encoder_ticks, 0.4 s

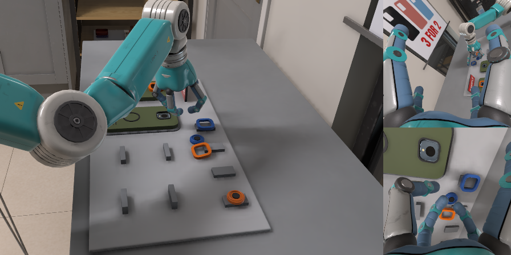R joints 55 20 -33 78 41 -99 87, 567 -131 67, 21 7 -97, 71 -69 11, 33, tips 0 -23 118, 91 0 112, 0 23 114, -7 0 117. L joints 36 50 7 105 -62 67 -121, 469 240 394, 29 -95 -7, -96 -29 4, 126, tips 0 73 123, 73 0 123, 0 -73 123, -73 0 123. Torso joints 461. Base. Camera 277 -808 511, 35 75 -55, 92 -39 6
2679,2273,1676,2937,2520,918,3035,33,0,-23,118,91,0,112,0,23,114,-7,0,117,2459,2622,2129,3247,1340,2809,666,126,0,73,123,73,0,123,0,-73,123,-73,0,123,461,0,0,2048

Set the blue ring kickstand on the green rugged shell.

2717,2283,1663,2836,2572,921,2880,42,0,-28,113,96,0,108,0,28,111,-95,0,110,2459,2622,2129,3247,1340,2809,665,126,0,73,123,73,0,123,0,-73,123,-73,0,123,461,0,0,2048
